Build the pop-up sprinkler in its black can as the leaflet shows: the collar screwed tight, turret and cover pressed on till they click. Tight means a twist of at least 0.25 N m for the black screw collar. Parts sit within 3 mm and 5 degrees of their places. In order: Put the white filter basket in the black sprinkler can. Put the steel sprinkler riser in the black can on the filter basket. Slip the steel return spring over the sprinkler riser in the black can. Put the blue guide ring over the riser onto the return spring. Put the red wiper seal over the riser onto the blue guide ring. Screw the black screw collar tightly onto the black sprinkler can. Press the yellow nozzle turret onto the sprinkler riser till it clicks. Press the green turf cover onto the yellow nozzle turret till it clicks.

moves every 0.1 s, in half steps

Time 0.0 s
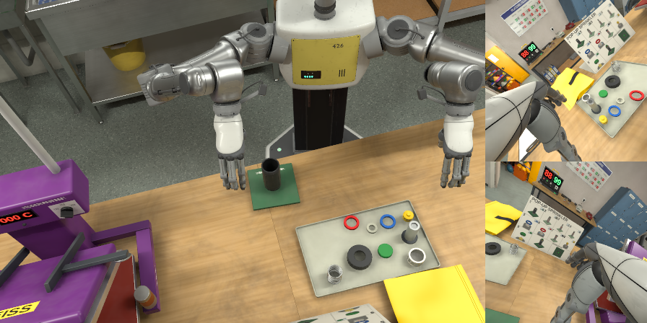C556 R467745409500600500496500400103t509490633i525612635m507613635r489613631e408740479 L598770417500600500504500600104t509510633i525388635m507387635r489387631e667763482

R499498503 L499498503
hold
Lr499511501
Lr499545493
Li501500500r500563468
Lr501552444
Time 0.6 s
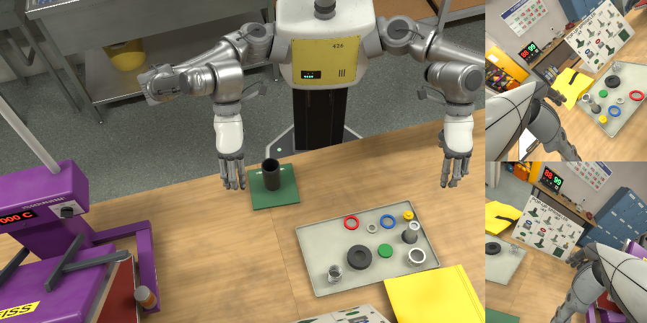C556 R467745409500600500496500400103t509490633i525612635m507613635r489613631e408740479 L598770417500600500504500600104t509510633i525388635m507387635r487434622e667763482

Lr502523451
hold
Lr500500492
hold
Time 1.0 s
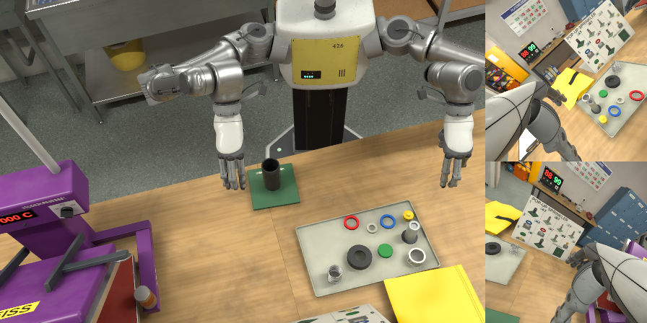C556 R467745409500600500496500400103t509490633i525612635m507613635r489613631e408740479 L598770417500600500504500600104t509510633i526388635m507387635r489457572e667763482

R499496503 L499500503
R499492503e502494496 Le499500498
R499484503e502486496 Le501496502
R499476503e502478496 Le502490503
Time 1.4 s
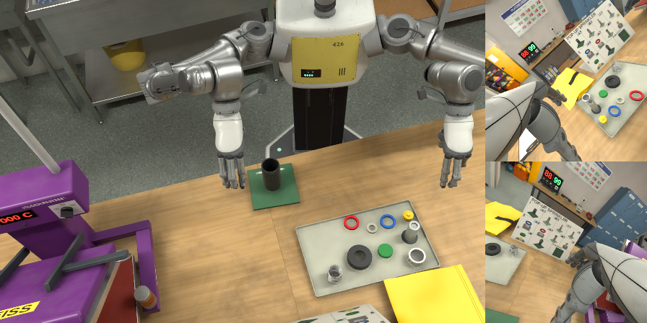C556 R467743409500600500496500400103t509490633i525612635m507613635r489613631e408738479 L598770417500600500504500600104t509510633i526388635m507387635r489457572e667762482

R499470503e503474498 Le503490505
R499464503e503470498 Le503488505
R499460503e504466495 Le503488505
R499458503e502462496 Le503484505
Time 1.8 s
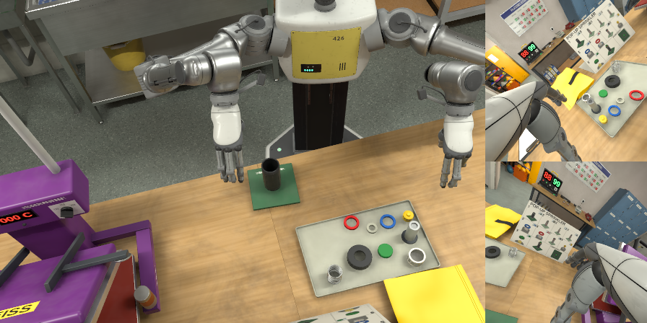C556 R467735409500600500496500400103t509490633i525612635m507613635r489613631e409731479 L598770417500600500504500600104t509510633i526388635m507387635r489457572e668759484

R499458503e502460496 Le503484505
R499460503e501460497 Le505484507
R501462504e501462497 Le503482505
R499464503e501466497 Le503486505
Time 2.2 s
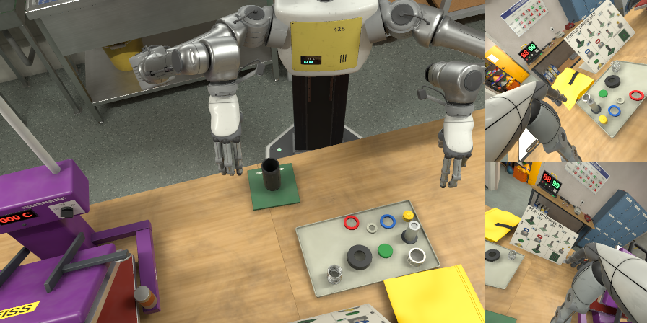C556 R467727409500600500496500400103t509490633i525612635m507613635r489613631e408723479 L598770417500600500504500600104t509510633i526388635m507387635r489457572e670755486

R499468503e502472496 Le501490502
R499476503e502478499
R499484503 L499496503
R499488503
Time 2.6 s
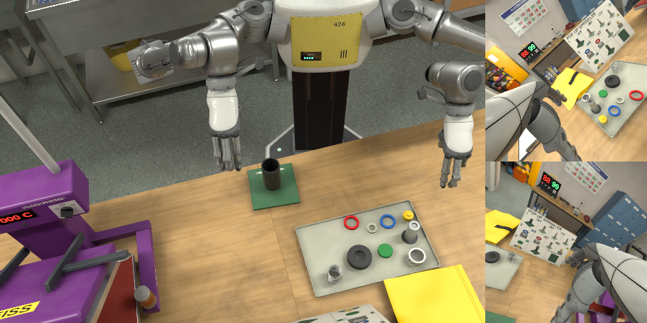C556 R467723409500600500496500400103t509490633i525612635m507613635r489613631e408718479 L598770417500600500504500600104t509510633i526388635m507387635r489457572e670753486

hold
R499498503
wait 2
R469488504500508500500 L490512475500510500500t500497501i500501501m500501500
R436476505500516500500 L480528446500522500500t501494501i500505501m500504500
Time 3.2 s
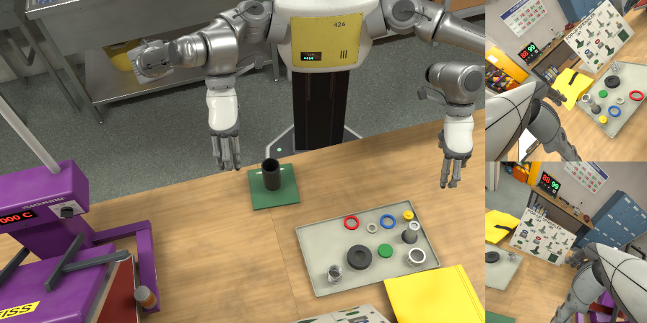C556 R465722410500600500494500400103t509490633i525612635m507613635r489613631e408717480 L597771415500600500506500600104t509510633i526388635m507388635r489457572e669754485

R409468505500522500500 L471540426500532500500t501491501i500508501m500508500
R399466504500526500500 L467544416498536501500t502490500i500509500m500510500
R395464507498528501500e475472544 L467550413498538501500t502491499m500510500
R396462508498528501500e478470542 L470554414497538499500t501491500m500510500
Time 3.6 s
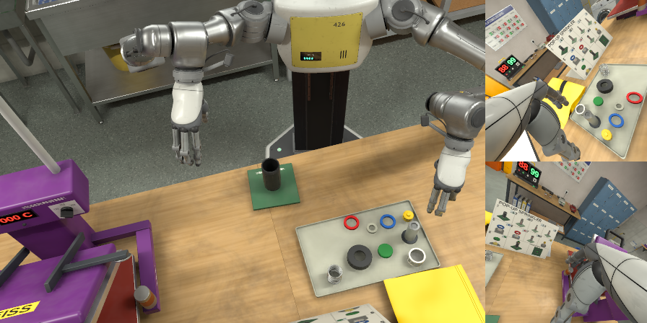C556 R444716410500600500476500403103t509490633i525612635m507613635r489613631e402713488 L591781398500600502531498595081t511497634i526400637m506399635r489457572e662761477

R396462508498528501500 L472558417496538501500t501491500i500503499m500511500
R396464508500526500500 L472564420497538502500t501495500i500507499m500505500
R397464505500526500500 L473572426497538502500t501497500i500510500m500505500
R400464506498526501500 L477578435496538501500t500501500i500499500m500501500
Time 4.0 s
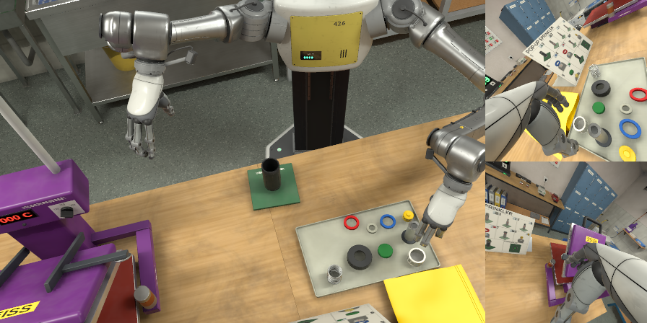C556 R422708411501600500458501409103t509490633i525612635m507613635r489613631e399709495 L585794381500600501556499583066t512489634i526407635m506408635r489457572e652767469

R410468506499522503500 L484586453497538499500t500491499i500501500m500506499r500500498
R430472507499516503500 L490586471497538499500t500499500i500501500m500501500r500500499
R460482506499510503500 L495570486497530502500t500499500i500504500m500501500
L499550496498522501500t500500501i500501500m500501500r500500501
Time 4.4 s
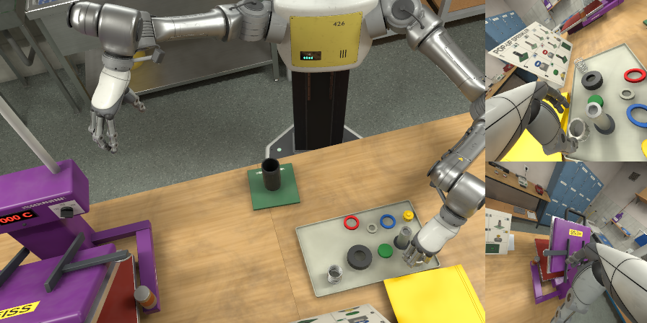C556 R407703412501600500447501415103t509490633i525612635m507613635r489613631e399706498 L582810373500600501574499567060t513486634i526408636m506411635r489457571e644773465

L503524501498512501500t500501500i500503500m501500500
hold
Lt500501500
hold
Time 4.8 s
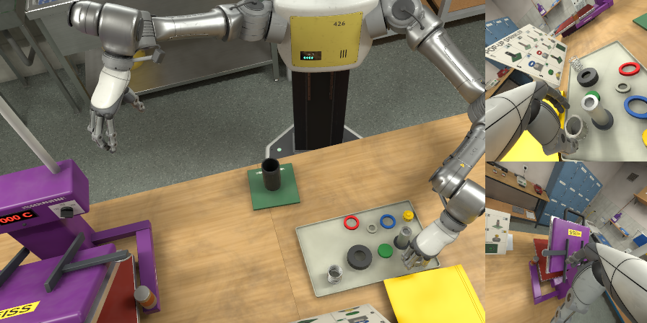C556 R407703412500600500447500415103t509490633i525612635m507613635r489613631e399706498 L582815373500600500579500561060t512487634i526411636m507411635r489457571e643775465

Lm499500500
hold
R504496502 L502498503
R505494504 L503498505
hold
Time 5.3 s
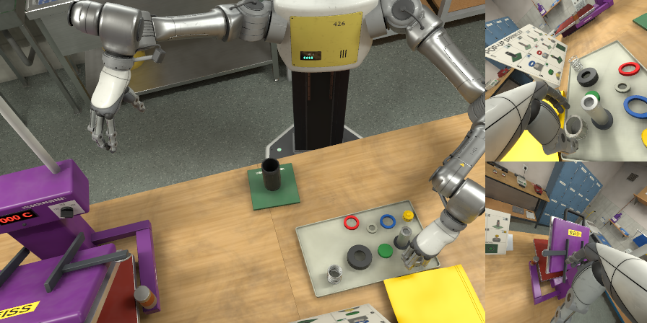C556 R407703412500600500447500415103t509490633i525612635m507613635r489613631e399706498 L583815373500600500579500561060t512487634i526411636m506411635r489457571e643775465

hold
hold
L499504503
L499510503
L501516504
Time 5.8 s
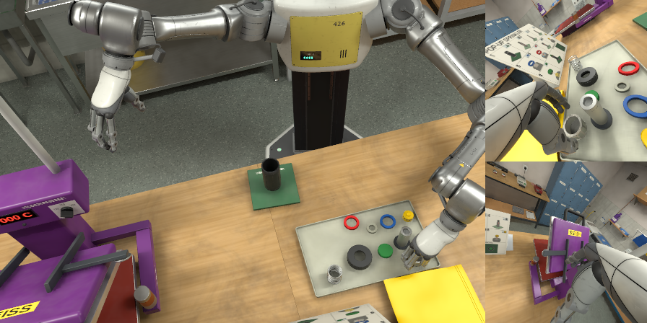C556 R407703412500600500447500415103t509490633i525612635m507613635r489613631e399706498 L582815373500600500579500561060t512487634i526411636m506411635r489457571e643775465

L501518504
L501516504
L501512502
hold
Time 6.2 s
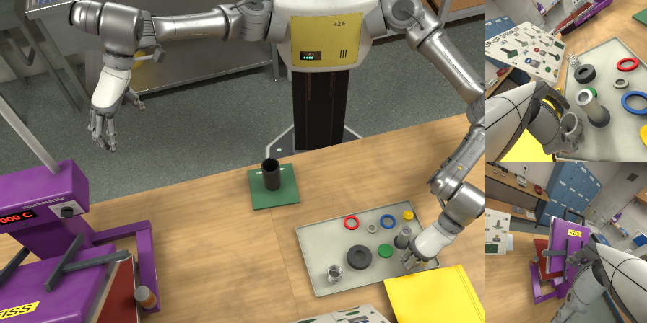C556 R407703412500600500447500415103t509490633i525612635m507613635r489613631e399706498 L582820374500600500579500561060t512487634i526411636m506411635r489457571e643777465

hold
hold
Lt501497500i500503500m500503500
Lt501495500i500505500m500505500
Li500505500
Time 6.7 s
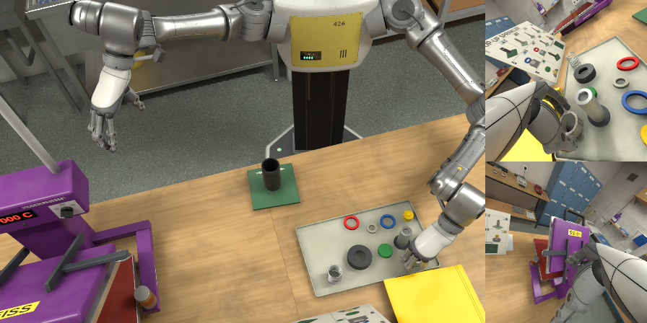C556 R407703412500600500447500415103t509490633i525612635m507613635r489613631e399706498 L582820373500600500579500561053t513484634i526415636m506415635r489457571e643777465

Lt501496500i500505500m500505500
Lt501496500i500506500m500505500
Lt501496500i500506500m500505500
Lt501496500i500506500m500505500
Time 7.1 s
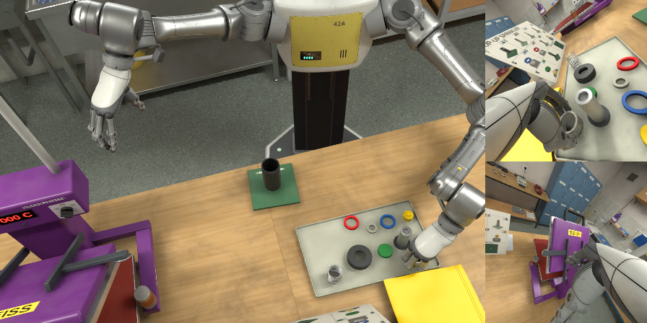C556 R407703412500600500447500415103t509490633i525612635m507613635r489613631e399706498 L582820373500600500579500561042t514479634i526422636m506421635r489457571e643777465

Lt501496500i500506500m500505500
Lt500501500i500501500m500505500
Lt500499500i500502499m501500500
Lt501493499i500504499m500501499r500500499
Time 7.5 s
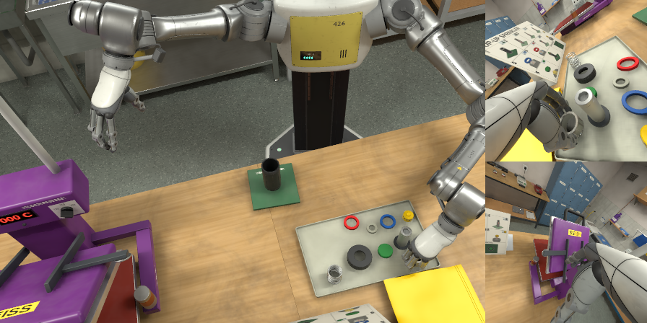C556 R407703412500600500447500415103t509490633i525612635m507613635r489613631e399706498 L582820373500600500579500561040t513480634i526424635m507424635r489457571e643777465

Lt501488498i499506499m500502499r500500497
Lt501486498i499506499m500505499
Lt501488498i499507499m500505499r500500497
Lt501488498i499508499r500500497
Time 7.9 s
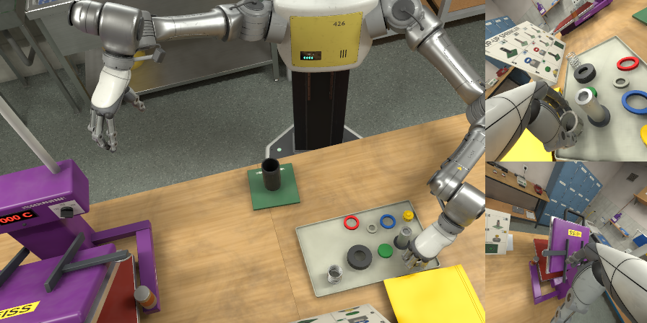C556 R407703412500600500447500415103t509490633i525612635m507613635r489613631e399706498 L582820373500600500579500561037t514478634i526424636m507424635r489457568e643777465

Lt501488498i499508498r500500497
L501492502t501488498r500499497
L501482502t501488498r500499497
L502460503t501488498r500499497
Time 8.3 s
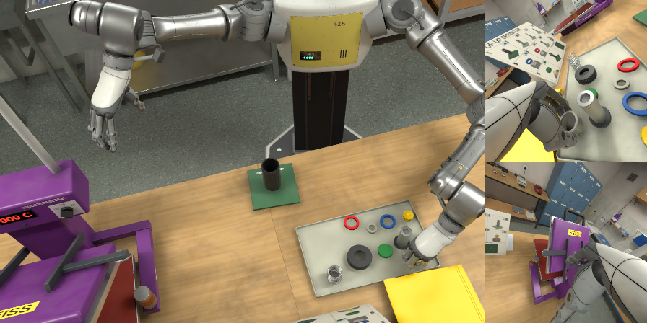C556 R407703412500600500447500415103t509490633i525612635m507613635r489613631e399706498 L582818373500600500579500561037t514478634i526424635m507424635r489456564e643777465

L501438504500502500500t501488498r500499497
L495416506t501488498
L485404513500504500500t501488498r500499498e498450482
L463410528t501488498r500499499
